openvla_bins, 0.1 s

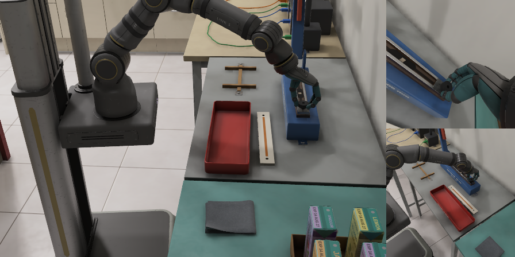R 296 -68 1309, 2 85 52, 98 10 -20, 19, tips 12 24 104, 18 57 105, 3 54 105. Base. Camera 729, -4 -85 -52

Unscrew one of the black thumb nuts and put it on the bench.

128 128 128 127 99 110 15 128 128 128 128 127 128 128 128 128 128 128 128
